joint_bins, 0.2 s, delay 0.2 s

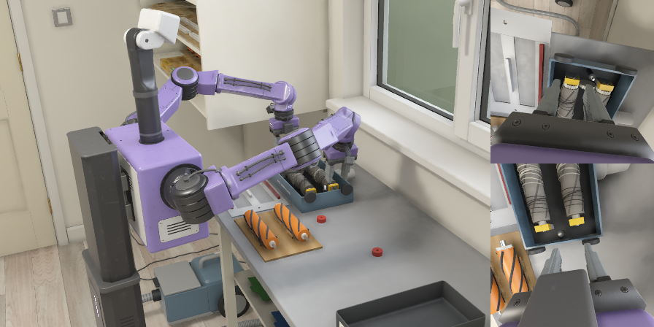R joints 107 9 62 56 -27 -81 -22, 628 -12 116, 3 29 -96, 99 -13 -1, 43. L joints 117 37 52 74 -35 -92 -43, 602 274 112, -1 0 -100, 99 -13 -1, 42. Torso joints 673. Base. Camera -382 -1545 964, 38 84 -40, 90 -44 -6

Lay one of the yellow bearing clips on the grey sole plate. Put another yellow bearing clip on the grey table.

127 124 128 122 129 126 127 117 128 129 128 129 128 129 127 115 128 128 128 128
